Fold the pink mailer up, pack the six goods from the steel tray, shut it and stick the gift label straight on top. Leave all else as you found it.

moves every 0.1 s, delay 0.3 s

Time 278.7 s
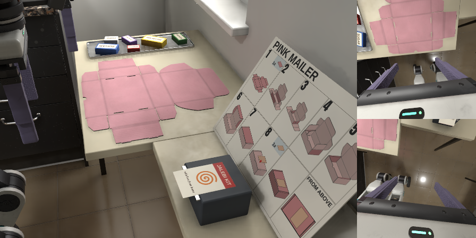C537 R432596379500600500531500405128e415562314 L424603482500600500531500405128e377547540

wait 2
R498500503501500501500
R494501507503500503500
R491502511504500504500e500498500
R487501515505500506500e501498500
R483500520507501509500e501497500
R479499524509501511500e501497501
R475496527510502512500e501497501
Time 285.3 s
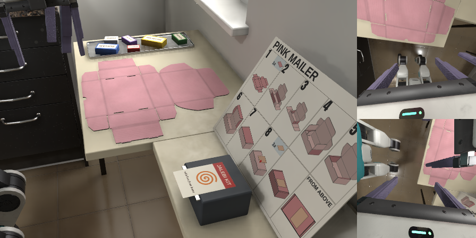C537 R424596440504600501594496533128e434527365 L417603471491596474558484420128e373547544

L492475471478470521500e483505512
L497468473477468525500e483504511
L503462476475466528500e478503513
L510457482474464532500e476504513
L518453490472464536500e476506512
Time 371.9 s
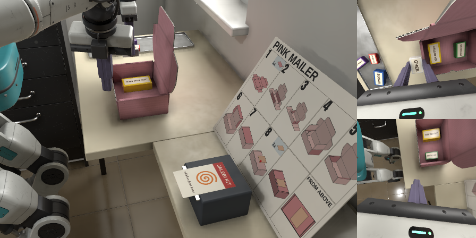C537 R456613436493596527600507500000e428545350 L461629519500600500519500402039e407573574

L513502457499498499500
L511505464500498499500
L507515475
L504526485
L502538494
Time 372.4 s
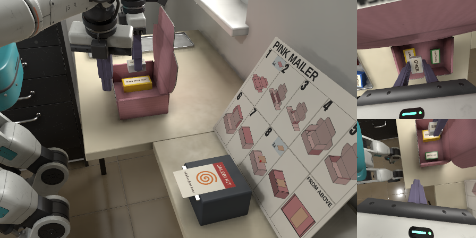C537 R456613435493596527600507500000e428545350 L468629493500600500524500403039e421571552

L501544499
L500533500e498514501
L500517500500500500515
L500505500500500500507
hold
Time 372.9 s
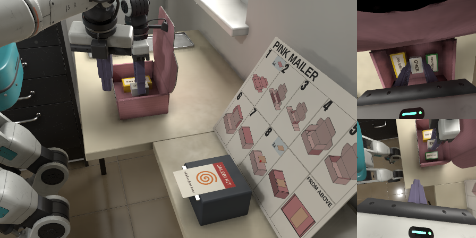C537 R456613436493596527600507500000e428545350 L470647487500600500525500403039e423580545

hold
hold
hold
hold
hold
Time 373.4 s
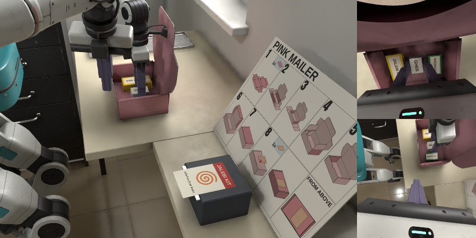C537 R456613435493596527600507500000e428545350 L470650487500600500525500403046e423581545

L500477500
L500455501
L499455504500501500500
L497467509500503500500
L493480522500507500500
L489492535500511501500e487493532
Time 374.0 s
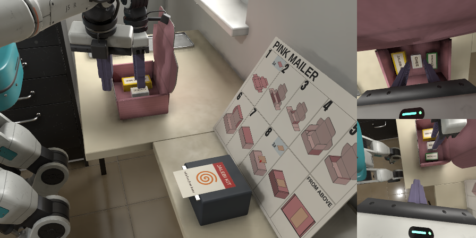C537 R456613435493596527600507500000e428545350 L470637487500600500524500403046e423577546

L486498544500514501500e481497539
L485499548500516500500
L484500550500517500500
L484501551501517501506
L485501550501516501500
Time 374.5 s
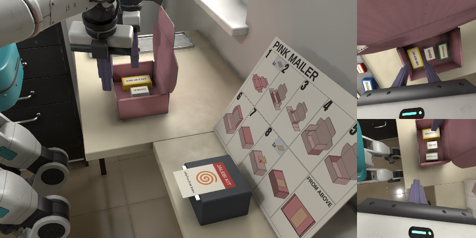C537 R456613436493596527600507500000e428545350 L465630505500600500505500400046e417572559

L487501549500516501500
L489502550500517501500e470498527
L492503551501517501500
L493503551501516500500
L493504552500516500500
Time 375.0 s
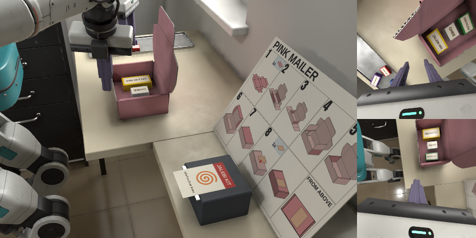C537 R456613435493596527600507500000e428545350 L457630533500600499473499404052e401574580

L494504553500517500500
L494504553501517500500
L493504552501517500500
L493504552501517500500e479498509
L494504553501517500500e483495507
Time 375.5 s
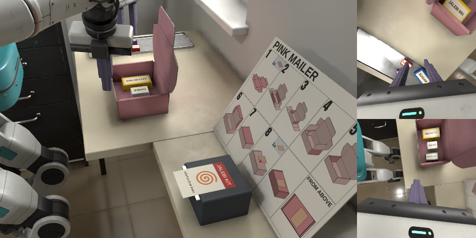C537 R456613436493596527600507500000e428545350 L453632562500600499444500417052e386574591

L494503549501516500500
L496501530501510500500
L499500510
hold
hold
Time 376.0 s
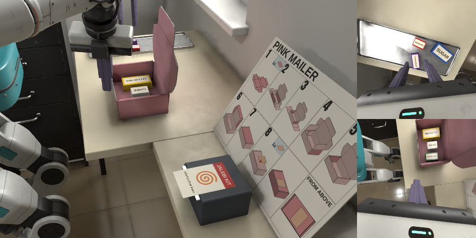C537 R456613436493596527600507500000e428545350 L450634590500600500422500438052e375573595

L500513499500500500500
L500525498
L500530499
L500528500
L500520500
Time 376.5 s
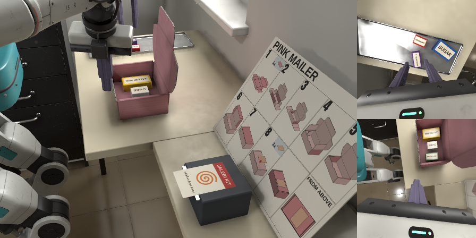C537 R456613435493596527600507500000e428545350 L450638590500600500421500439052e375574595

L500512500
L500506500
hold
hold
L500499500500500500478
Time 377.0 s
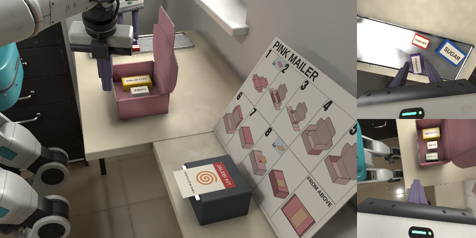C537 R456613435493596527600507500000e428545350 L450649590500600500421500439052e375578595

hold
hold
hold
hold
hold
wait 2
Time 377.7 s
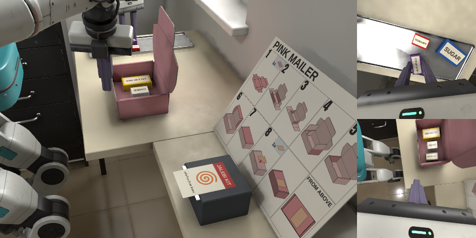C537 R456613435493596527600507500000e428545350 L450649590500600500421500439034e375578595

L501481498
L501464495500499500500
L501468486500496500500
L503480475500492500500
L506488462500489500500e512494496
L507492451500487501500
L507493447500485501500
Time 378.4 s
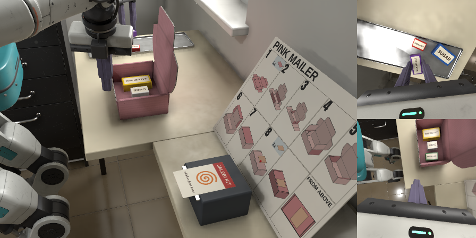C537 R456613435493596527600507500000e428545350 L450637586501600500424501435034e375575595

L507494447499485500500
L507493448499485500500
L507493448499485500500e526497485
L508493448499485500500e527495483
L507494448499485500500
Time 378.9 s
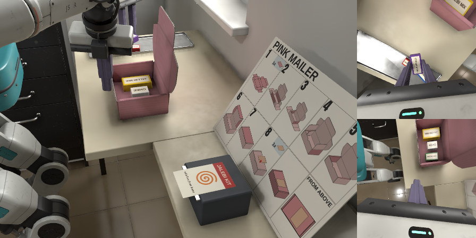C537 R456613436493596527600507500000e428545350 L454633558500600501443501418034e385574591

L508495449500485500500
L509495450500486500500
L511497450499486500500
L512499449499485499500
L513500448500485499500e526497466
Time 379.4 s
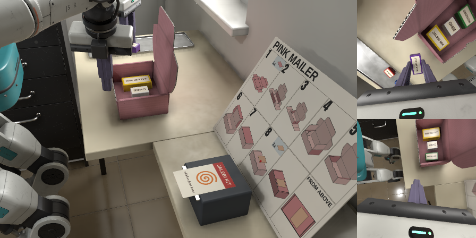C537 R456613435493596527600507500000e428545350 L458629529500600501469501405034e401572580

L513500448500485500500e525496462
L513499448499485500500e523496460
L512500449499485499500
L512499450500486499500
L512500452500487499500
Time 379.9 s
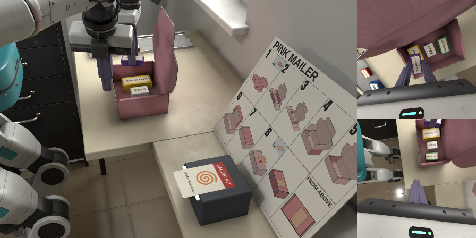C537 R456613435493596527600507500000e428545350 L465629500499600501498501400034e417571560

L510506461500489499500
L507515473499492499500
L504529485499495499500
L502538494
L501529498
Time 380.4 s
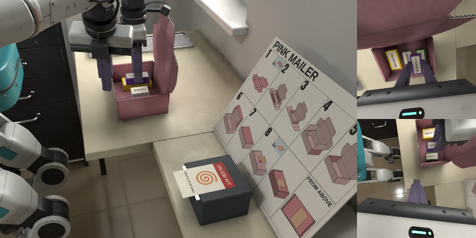C537 R456613435493596527600507500000e428545350 L470631475499600501522501402034e426571536

L500515501500500500514
L500505501500500500507
hold
hold
hold
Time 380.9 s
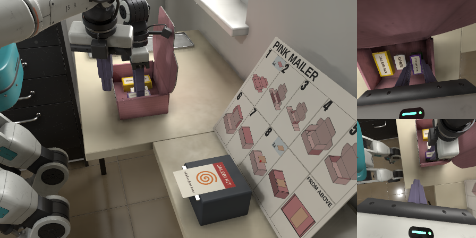C537 R456613436493596527600507500000e428545350 L471644473500600500525500403034e426579532

hold
hold
hold
L500480501e501487501
L499462504e500478506
L496465512500501500500e498482514
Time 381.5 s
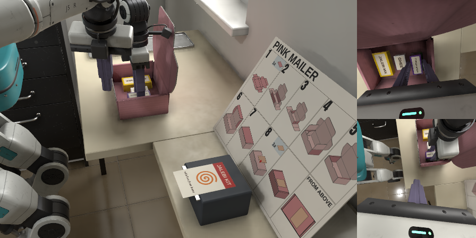C537 R456613435493596527600507500000e428545350 L471644473500600500525500403041e426579532

L493479522e496491522
L492490535500501500500e492497534
L488497545500502501500e487501543
L487500550500502501500e482502547
L487501552500502501500
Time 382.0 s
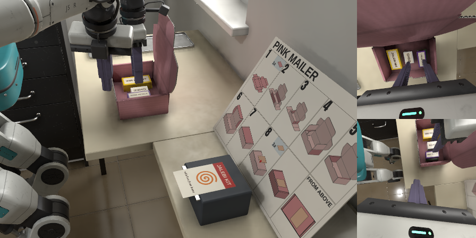C537 R456613435493596527600507500000e428545350 L469630480501600500524500403041e425571539

L487500552500502501500
L486500552500502500500
L486500552501502500500
L488501551501502501509
L491502550501502501500e473498528
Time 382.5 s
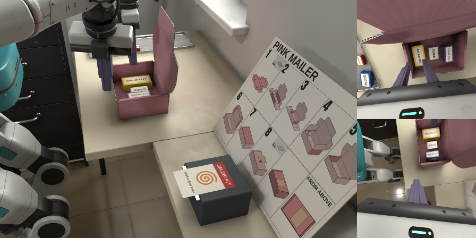C537 R456613435493596527600507500000e428545350 L462630509501600499520499402041e415573563

L493503550500502501500e473498525
L496503551500502501500e475500521
L498505553e476501518
L498505553501502500500e475500517
L498505553501502500500
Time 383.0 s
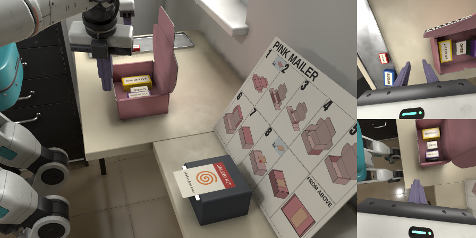C537 R456613435493596527600507500000e428545350 L457631537500600499516499401047e399573582

L499505553501502500500
L499505550500502500500
L499503531
hold
L500500500
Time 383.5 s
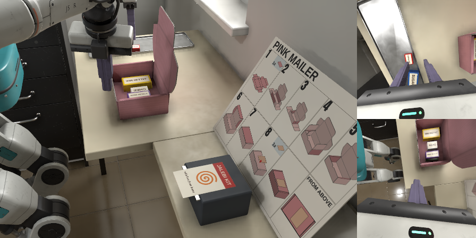C537 R456613435493596527600507500000e428545350 L456634567500600500512500401050e386574590

L500500499501500500500
L500502500
L500512501
L500524501
L500529501
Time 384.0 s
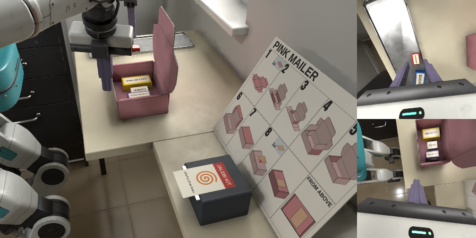C537 R456613436493596527600507500000e428545350 L456634572500600500512500401050e384574592

L500528500
L500521500
L500513500e499501500
L500506500
hold
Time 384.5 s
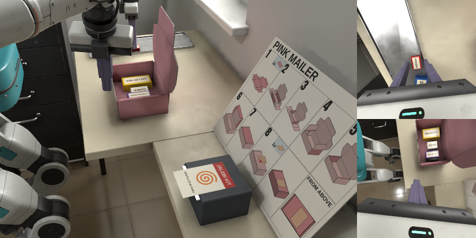C537 R456613435493596527600507500000e428545350 L456647572500600500512500401050e383579592

hold
L500499500500501500478
hold
hold
hold
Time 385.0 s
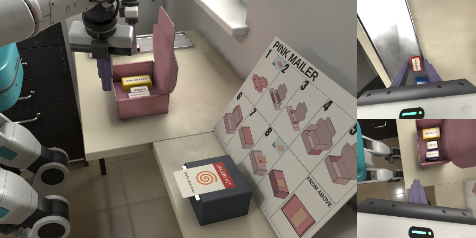C537 R456613436493596527600507500000e428545350 L456649573500600500512500401050e383579591

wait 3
L500500500500500500495
hold
hold
L500482499
L500466496
L500467488500499500500
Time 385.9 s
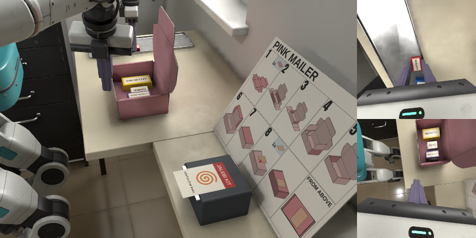C537 R456613435493596527600507500000e428545350 L456649573500600500511500401033e383579591

L501478478
L502486466500498500500
L502489456500498500500
L502490452500498500500e521494488
L502491451500498501500
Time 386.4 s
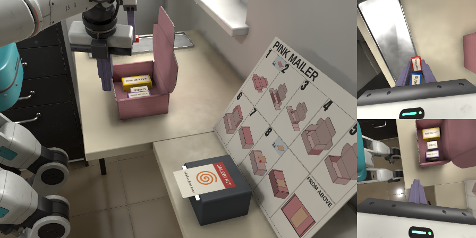C537 R456613436493596527600507500000e428545350 L456636565500600500512500401033e385575591

L502492452499498501500
L503492453499498500500
L505494454499498500500
L508496454500498500500
L511497454500498500500
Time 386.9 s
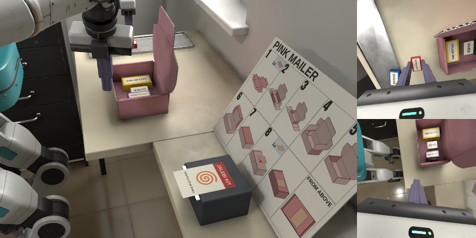C537 R456613435493596527600507500000e428545350 L457631539500600500517501401033e396573584

L513498453499498499500e526496470
L514499452499498499500e525495467
L514499453500498499500
L514500454500498500500
L513501456499498500500
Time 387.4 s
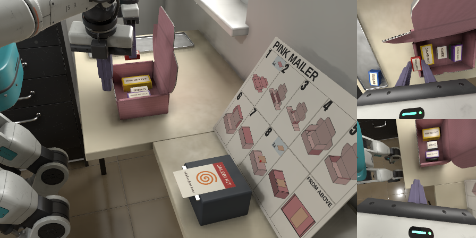C537 R456613435493596527600507500000e428545350 L463629512500600500521500402033e411572569

L511506465499498499500
L508514475
L504526487
L502534495
L500528499e499510501
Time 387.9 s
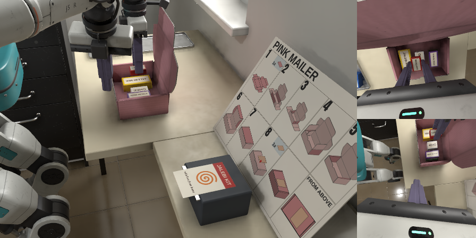C537 R456613435493596527600507500000e428545350 L469631490499600500525500403033e422572549

L500515499500500500515e500504499
L500505500500499500507
hold
hold
hold
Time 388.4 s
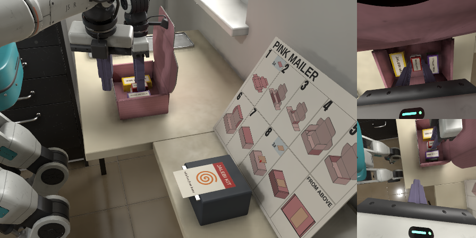C537 R456613436493596527600507500000e428545350 L470643487500600500525500403033e423578545

hold
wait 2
L500481501
L499465503500501500500
L497468511
L494480520500502500500
